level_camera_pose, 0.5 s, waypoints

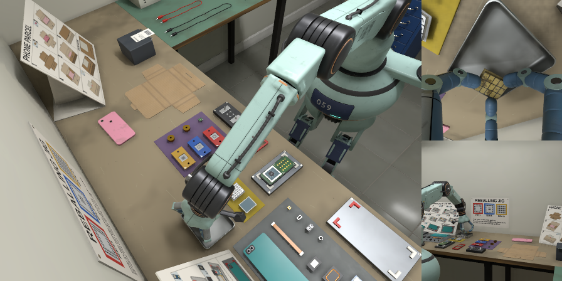R -78 696 250, -18 97 17, -68 0 -73, 36, tips 0 -25 132, 23 13 132, -23 12 133. Base. Camera 1548, -5 81 58, 100 6 0
R481674313482597517432500427036t500500500i500500500m500500500 B500500500

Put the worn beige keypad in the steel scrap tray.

R480678312481597516433499426021t500501499i496499498m505499498
